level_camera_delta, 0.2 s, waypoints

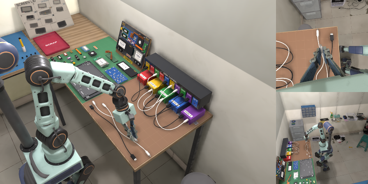R -37 1007 727, 26 94 -22, -68 1 -74, 10. Base. Camera 1082, -1 69 72, 100 1 0

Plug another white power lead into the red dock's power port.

R500485550500481500490 B500500500
